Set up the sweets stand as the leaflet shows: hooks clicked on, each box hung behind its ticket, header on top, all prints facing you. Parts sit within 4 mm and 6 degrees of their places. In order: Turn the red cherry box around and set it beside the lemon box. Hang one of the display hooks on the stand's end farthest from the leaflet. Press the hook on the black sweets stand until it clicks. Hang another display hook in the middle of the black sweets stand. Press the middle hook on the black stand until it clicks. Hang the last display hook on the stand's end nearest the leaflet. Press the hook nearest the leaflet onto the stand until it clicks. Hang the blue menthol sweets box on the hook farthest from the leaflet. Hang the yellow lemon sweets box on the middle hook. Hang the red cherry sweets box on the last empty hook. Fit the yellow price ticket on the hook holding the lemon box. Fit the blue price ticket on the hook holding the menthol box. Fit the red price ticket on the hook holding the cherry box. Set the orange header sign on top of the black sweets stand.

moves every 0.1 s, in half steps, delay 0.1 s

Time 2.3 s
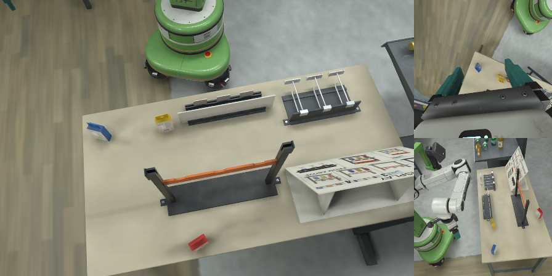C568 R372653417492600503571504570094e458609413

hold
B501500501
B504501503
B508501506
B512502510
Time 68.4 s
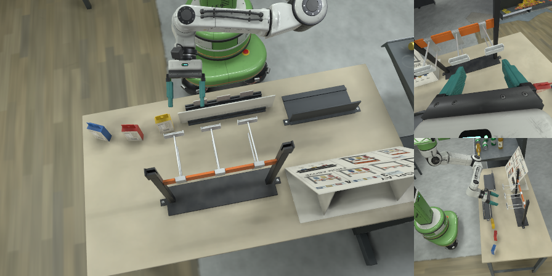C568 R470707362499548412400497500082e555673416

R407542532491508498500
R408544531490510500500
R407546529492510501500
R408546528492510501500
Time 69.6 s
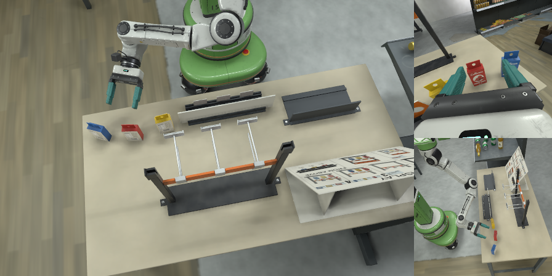C568 R410739380479529406402498521082e502693422

R418552498493508500500
R431548478494506501500
R456534466
R476522466
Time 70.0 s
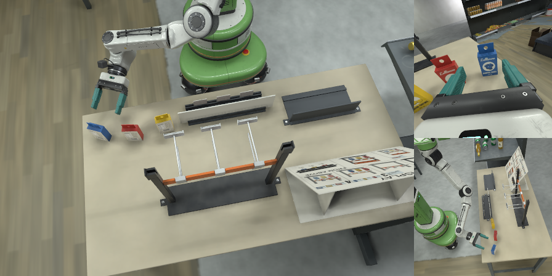C568 R393750380474523406404500526082e482694431

R489510471
R495506484
R499502492500502500500
R500500497
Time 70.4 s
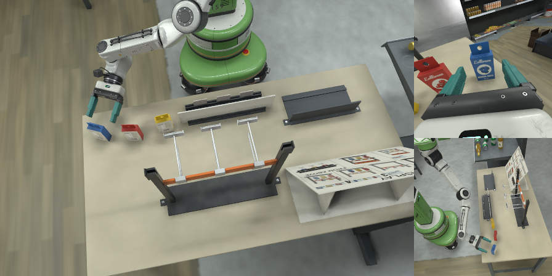C568 R389753375474522406404500527082e475692433

hold
hold
R497506485500498500488
R493512470
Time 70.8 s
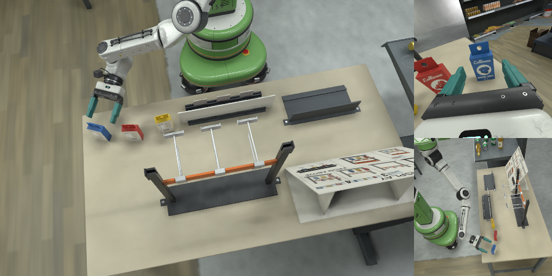C568 R389754374473522406404500528082e475692433

R490514464
R490514464
R492514468
R492510474
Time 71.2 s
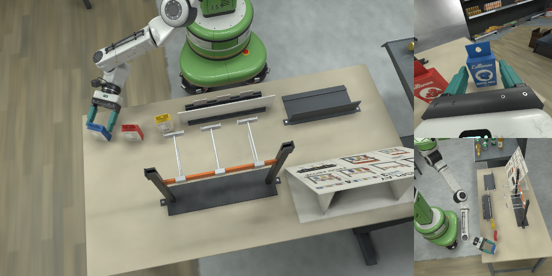C568 R387757366474522406404500527070e467689437

R495506486
R498502496
hold
R500498500501500498460
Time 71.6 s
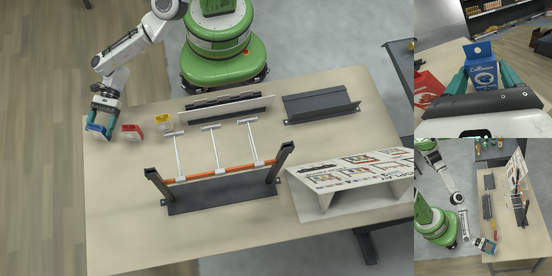C568 R387758364474522406404500527070e460687442

R499500502501500498460
R500500500500500500460
hold
R500498500500500500460
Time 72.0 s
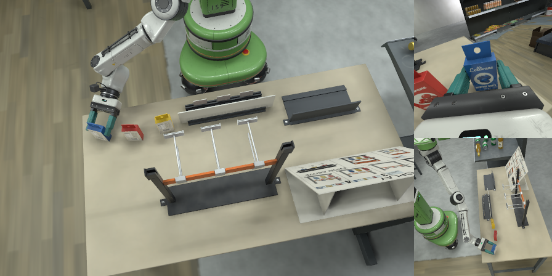C568 R386758364474523406404500527057e460687442

R500500500500500500490
R502500501500500500490
R502500501500500500490
R500500500500500500490
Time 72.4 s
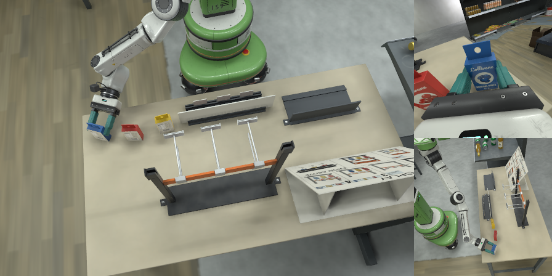C568 R386758364474523406404500527054e460687441

hold
hold
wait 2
R501472498e536498457
R504448495
